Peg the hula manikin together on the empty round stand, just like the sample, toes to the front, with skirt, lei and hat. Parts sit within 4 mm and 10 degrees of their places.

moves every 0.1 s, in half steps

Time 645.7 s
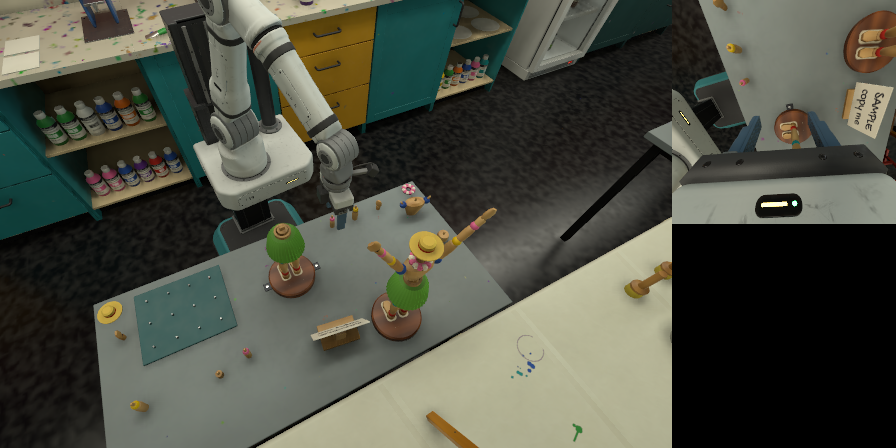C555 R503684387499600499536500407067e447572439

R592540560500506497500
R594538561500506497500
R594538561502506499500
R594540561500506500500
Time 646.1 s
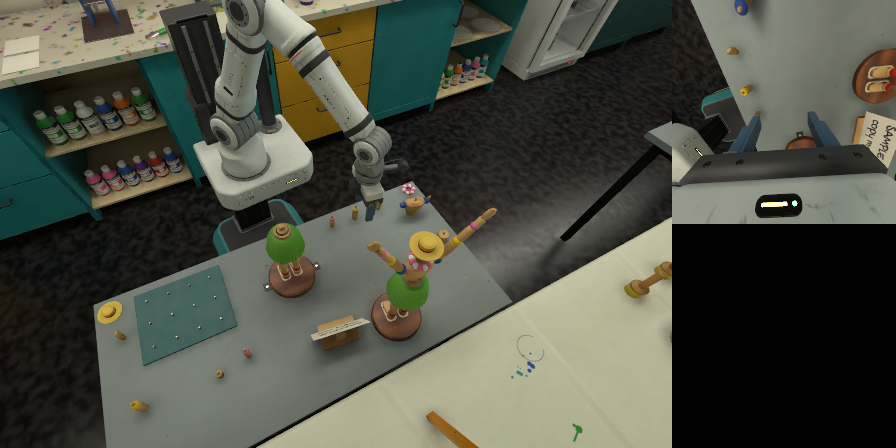C555 R524692401500600500532500405067e461577438

R594540561500506500500
R594538561500506497500
R594538561500506497500
R594538561
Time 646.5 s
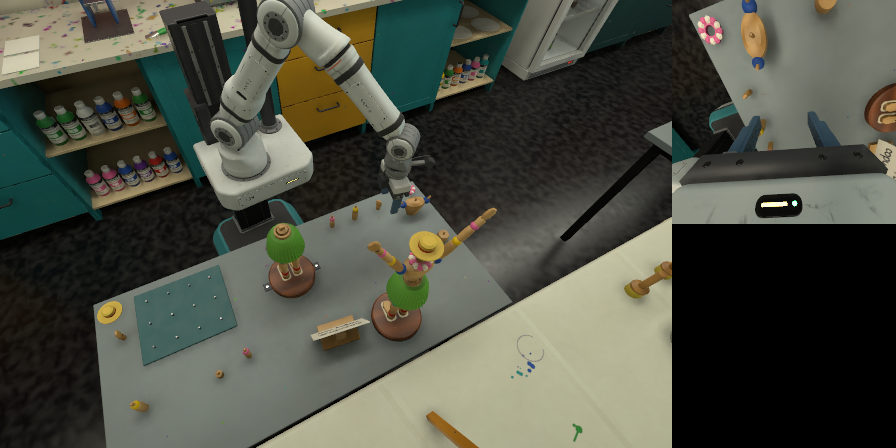C555 R541700412500600499528499404067e476584440

R594540561502504499500
R591538558
R577532549
R560524537499502498500
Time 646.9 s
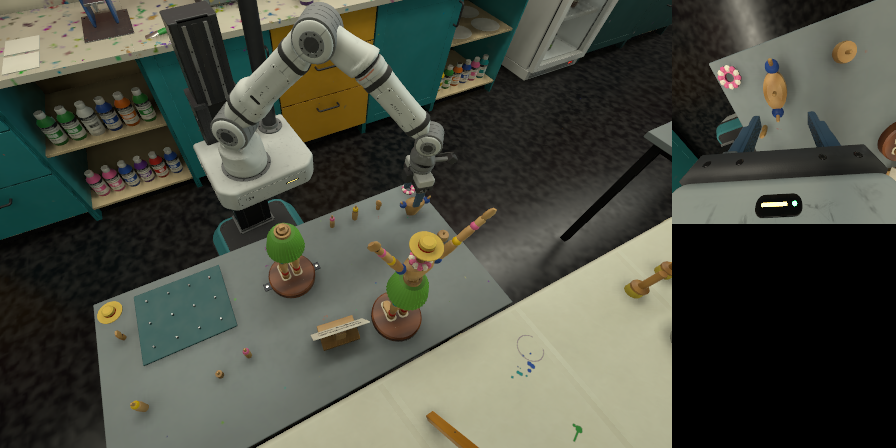C555 R563709426499600500525500403067e491594444

R533512520
hold
R500498500502500499500
hold
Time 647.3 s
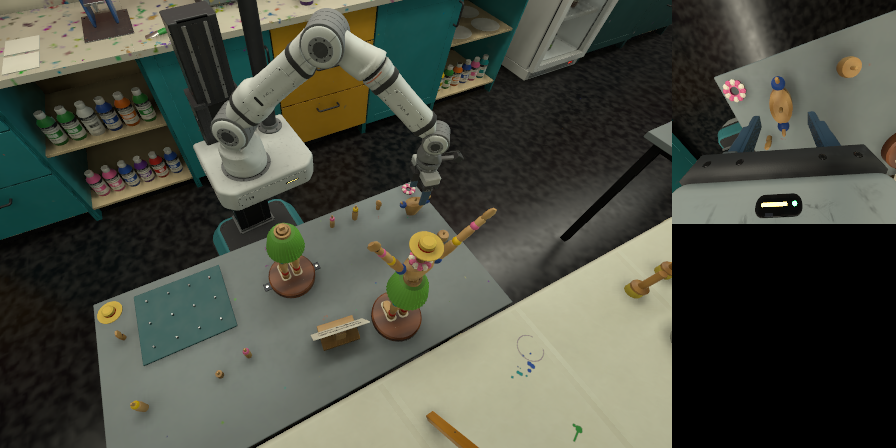C555 R567710429500600500525500403067e494597445

hold
R501520504500498500500
R502540509499496498500
R501550507
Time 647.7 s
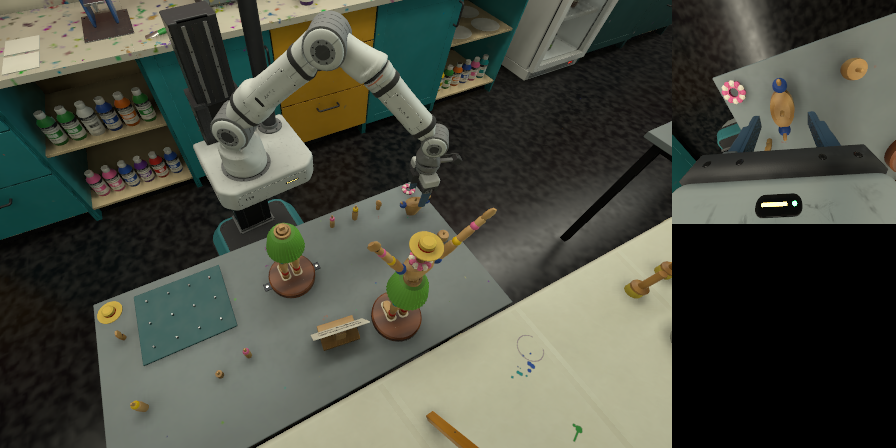C555 R567715430500600499526499403067e495598445

R500548503500498500500
R500544500
R500538500
R497522500
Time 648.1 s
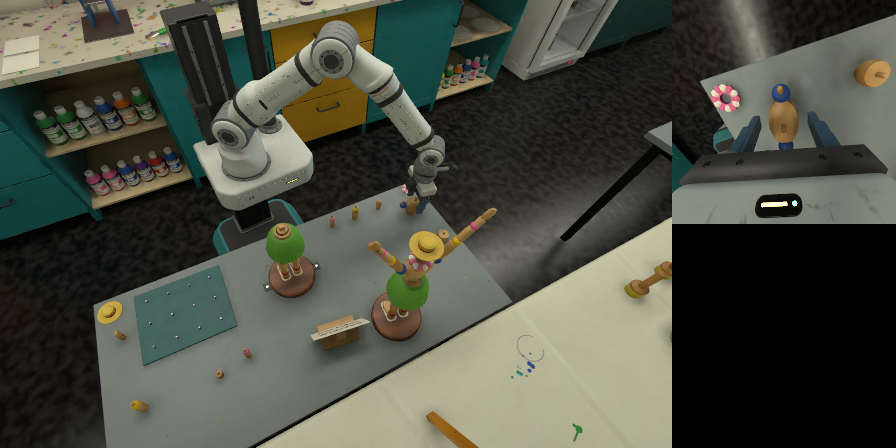C555 R567723430500600499527499404067e500603444

hold
hold
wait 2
R500500500500500500460
R500500500500500500460
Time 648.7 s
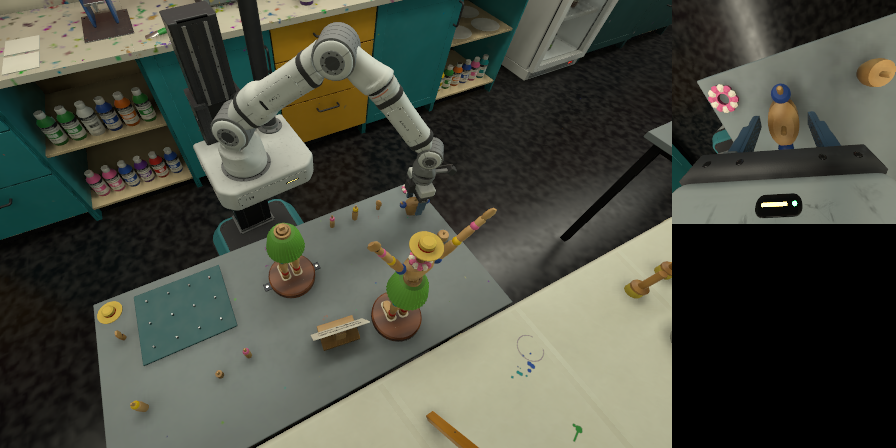C555 R567725430500600499527499404067e500604444

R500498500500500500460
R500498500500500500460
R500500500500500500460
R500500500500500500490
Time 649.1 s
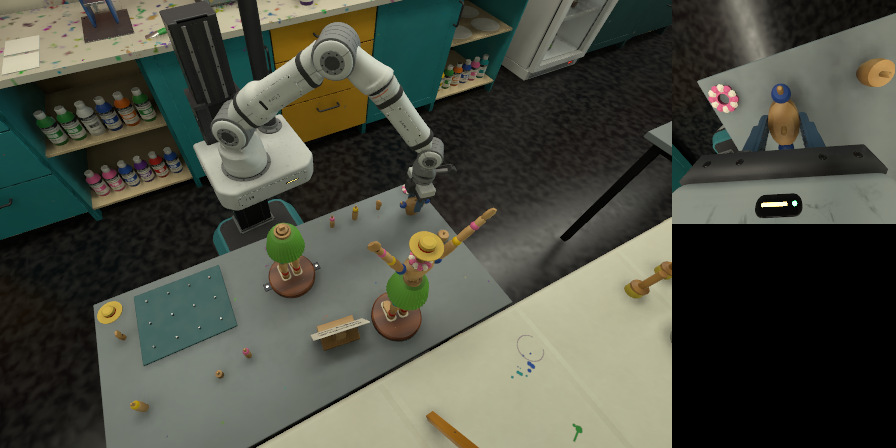C555 R567725430500600499527499404042e500603444

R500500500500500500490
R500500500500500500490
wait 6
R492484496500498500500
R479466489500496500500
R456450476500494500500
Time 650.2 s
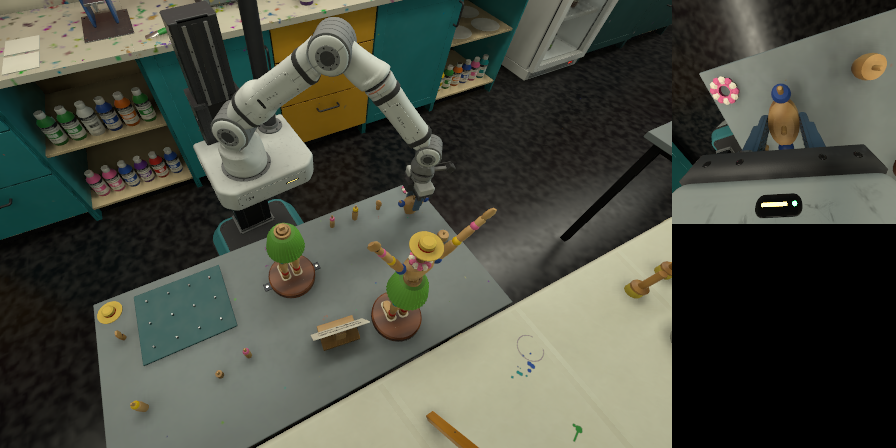C555 R565722429500600499528499404042e497601444

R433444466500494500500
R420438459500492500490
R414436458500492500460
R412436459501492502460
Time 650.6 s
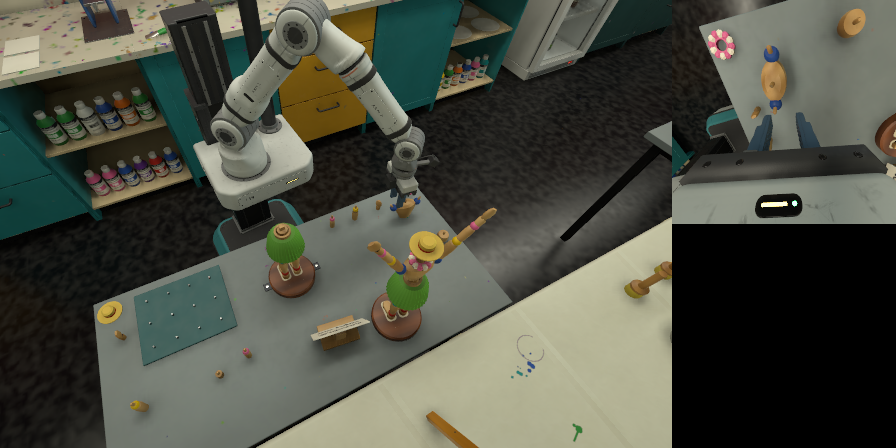C555 R546707420501600500534499406033e482588442

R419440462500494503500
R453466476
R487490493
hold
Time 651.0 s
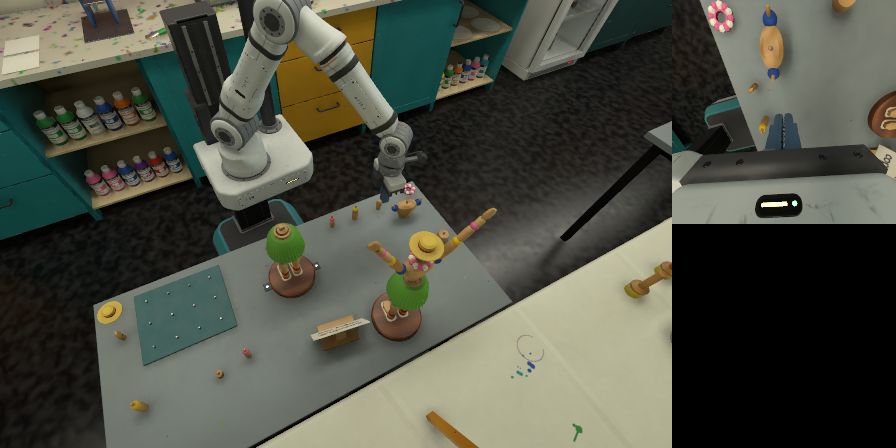C555 R538701416500600499536499407000e472581441

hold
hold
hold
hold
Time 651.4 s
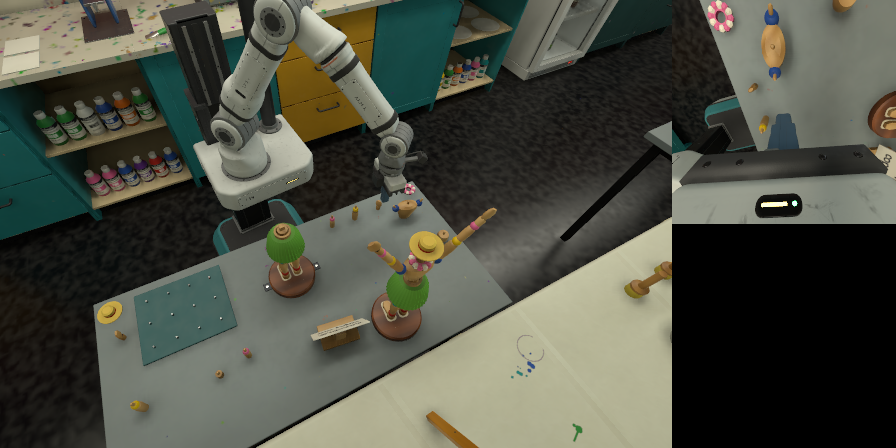C555 R538701416500600499536499407000e472582441

hold
hold
R524512512500502500540
R551526526500504500540
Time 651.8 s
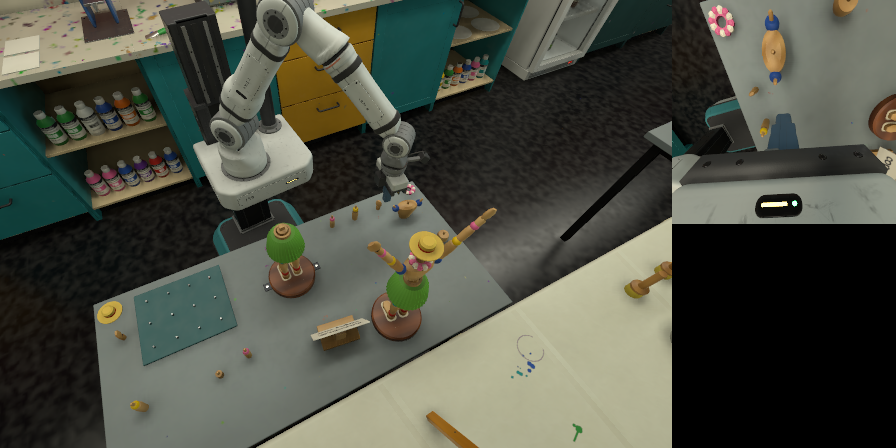C555 R541703417500600499535499406000e474582441

R575540538500506500540
R583542542502506499540
R575538538502506499540
R559528530500504500540
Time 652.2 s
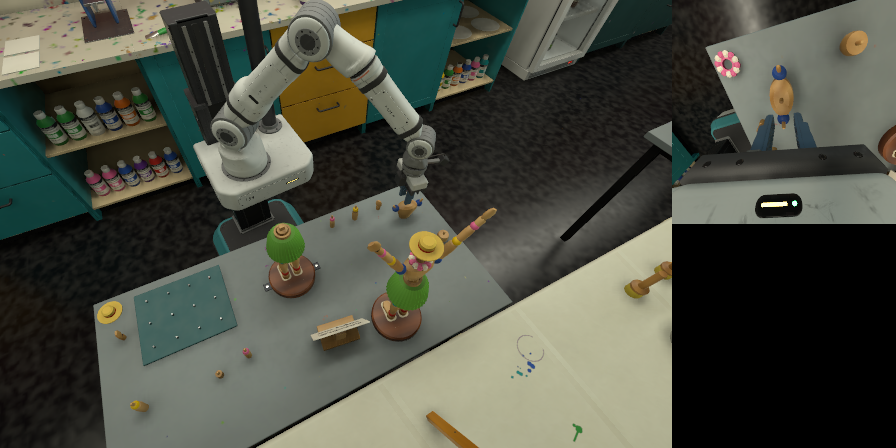C555 R558711426500600500531500405032e488592443

R534514517500502500540
hold
hold
hold
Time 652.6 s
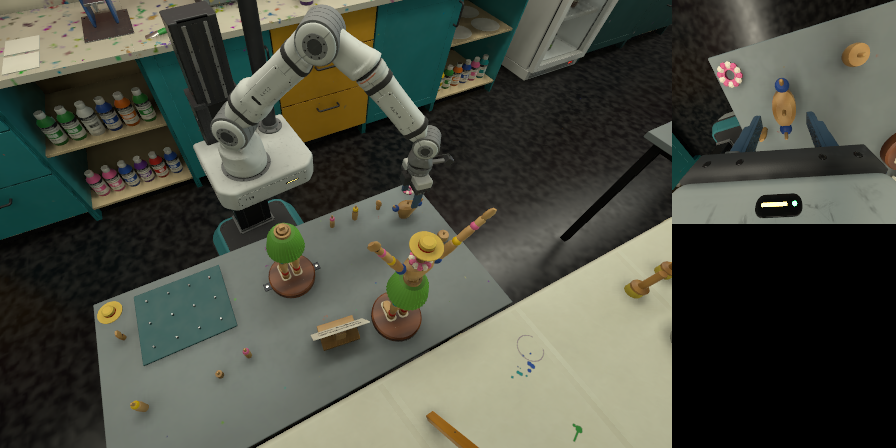C555 R560712427500600500531500405067e491594444

hold
R500500500
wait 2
R500520500499500498500
R499542498
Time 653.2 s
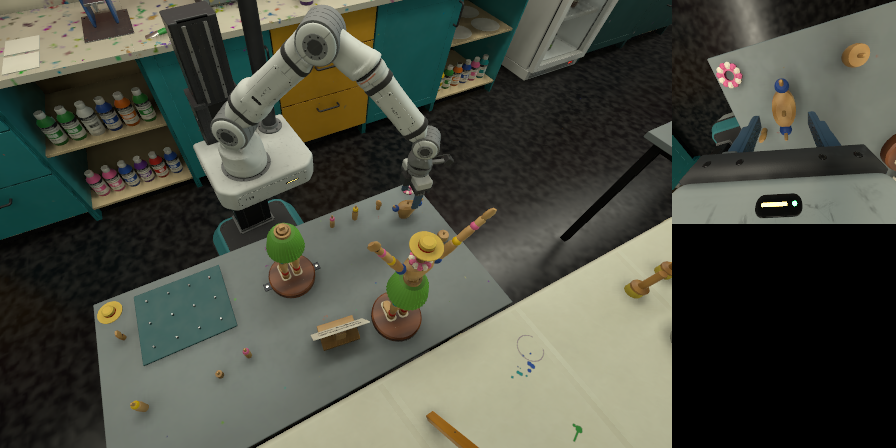C555 R560714427500600500531500405067e492595444

R500548497
R499544498
R500538500
R501532502
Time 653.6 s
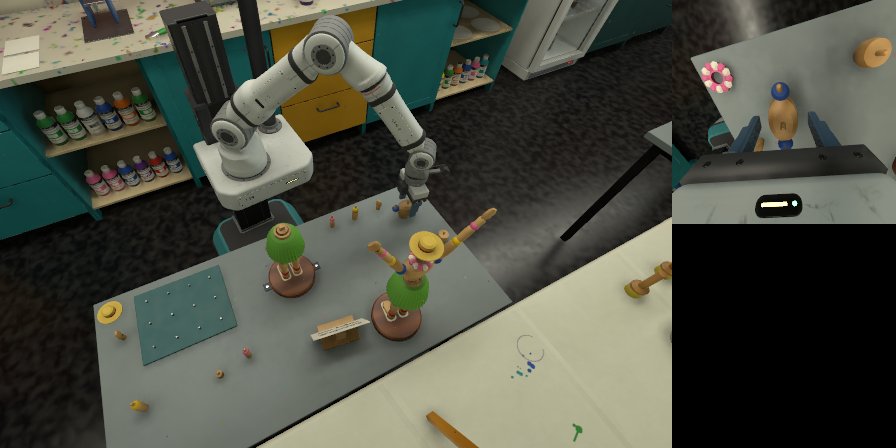C555 R561724427500600499531499405067e496600442

R500518500
hold
hold
hold
R500500500500500500460
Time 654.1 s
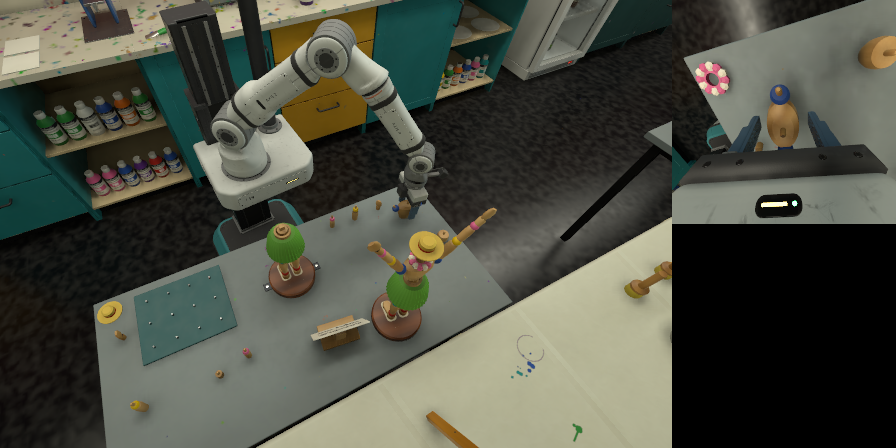C555 R561726427500600499531499405067e497601442

R500500500500500500460
R500500500500500500460
R500500500500500500460
R498500501500500500460
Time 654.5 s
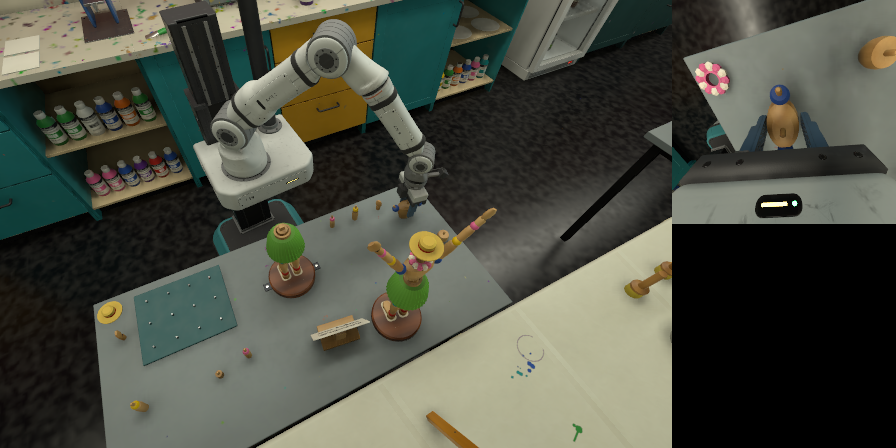C555 R561726427500600499531499405047e497601442

R500498500500500500460
R500498500500500500490
R500500500500500500490
R500500500500500500490
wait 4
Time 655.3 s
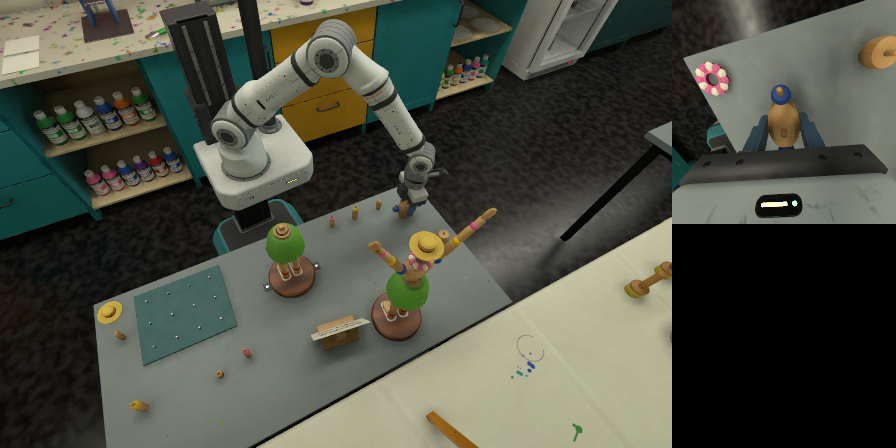C555 R561726427500600499531499405042e497601442

R489482496500498500500
R476462488500496500500
R449448474500494500500
R428440463500494500500
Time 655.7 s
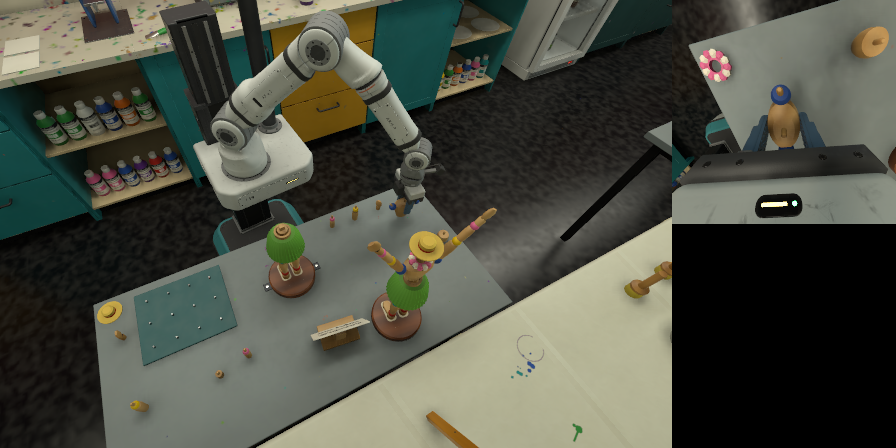C555 R555719424500600499533499406042e491595441

R414434455500494500500
R410432456501494502500
R409432455501494502500
R409430455501494502500
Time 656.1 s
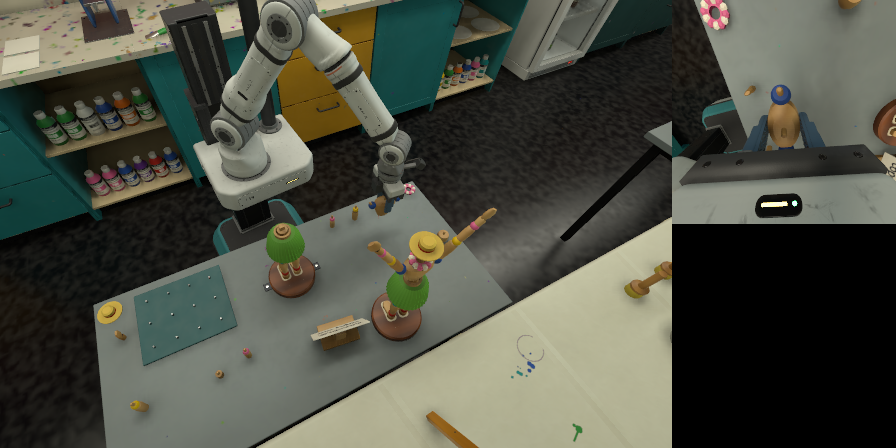C555 R536705414501600500538500407042e473582439

R408430457498494501500
R408430457498494501500
R410428456501494502500
R410426456501496502500
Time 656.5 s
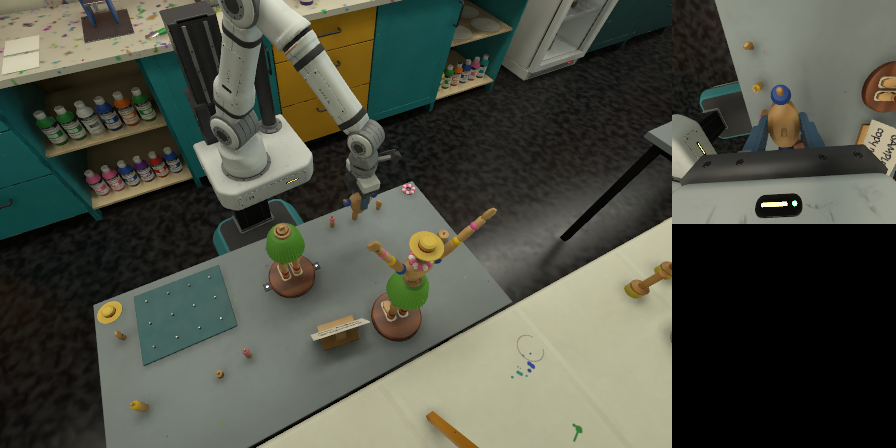C555 R516690405501600500542500409042e453573442

R411426458500496503500
R413426457500496503500
R412428452
R412428449500498500500
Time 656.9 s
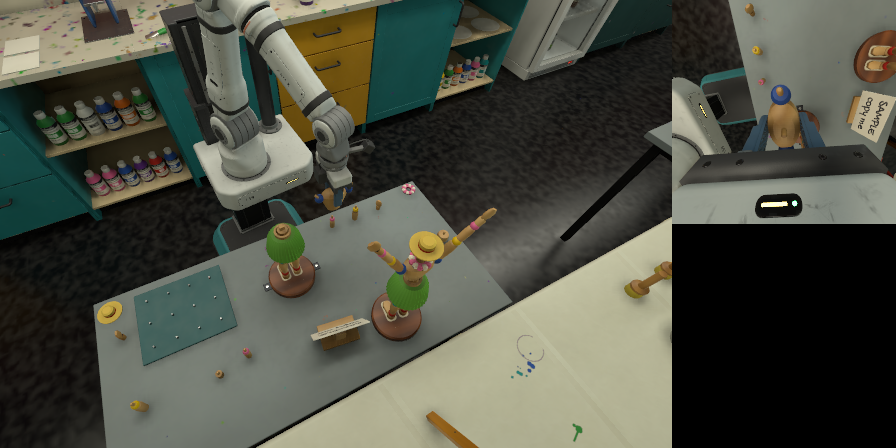C555 R497674395501600500544500410042e436569448

R411430448
R411434445
R412442437
R414450432
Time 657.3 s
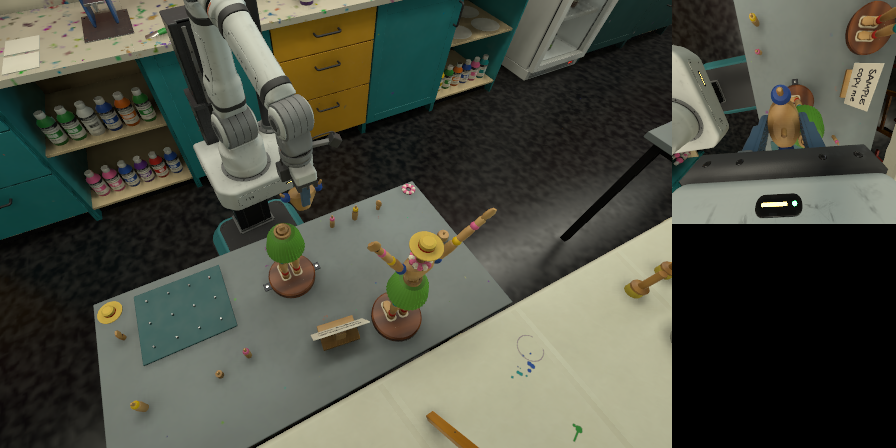C555 R478660383501600500545500410042e428568454

R428462437
R445476449
R468488469
hold
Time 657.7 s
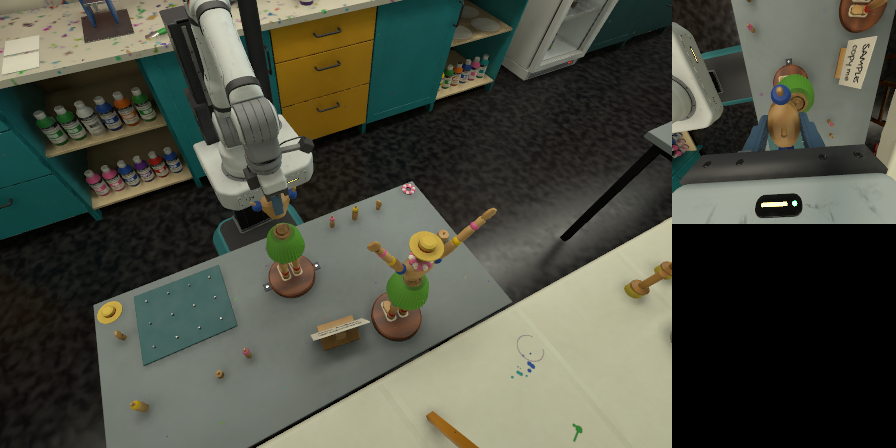C555 R465655373501600500544500410042e427568453

hold
hold
R507502489500498500500
R512504480
